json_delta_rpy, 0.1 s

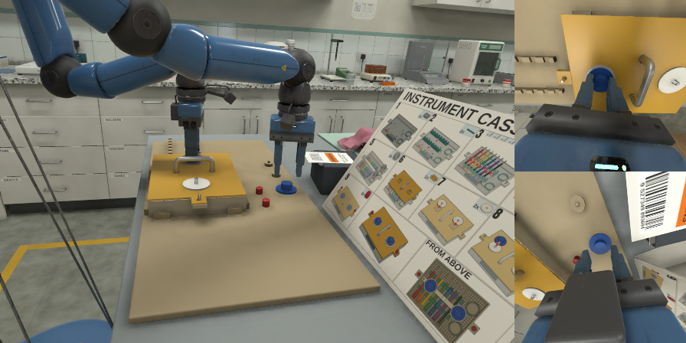R 648 -34 64, 0 0 -100, 96 -26 0, 38. L 438 70 77, 0 0 -100, -17 -99 0, 26. Base. Camera 395 -731 355, 23 90 -38, 97 -23 6

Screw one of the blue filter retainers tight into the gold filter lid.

{"left": {"grip": 0.44}}
